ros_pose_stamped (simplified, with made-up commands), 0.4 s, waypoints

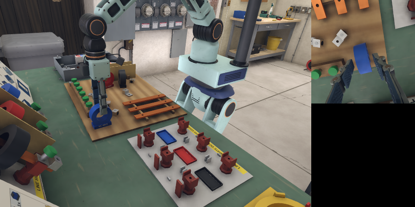R 597 61 97, 0 0 -100, 1 100 0, 52. Base. Camera 816 727 491, -50 -72 -48, -83 55 5
pose: {position: {x: 0.5967, y: 0.0608, z: 0.0967}, orientation: {x: -0.004, y: -1.000, z: 0.001, w: 0.002}}
gripper: {position: 0.0516}
base: {forward: 0.0000, left: 0.0000, turn_left: 0.000}

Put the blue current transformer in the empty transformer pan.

pose: {position: {x: 0.5967, y: 0.0609, z: 0.0968}, orientation: {x: 0.000, y: -1.000, z: 0.000, w: 0.000}}
gripper: {position: 0.0123}
base: {forward: -0.0001, left: 0.0000, turn_left: 0.000}
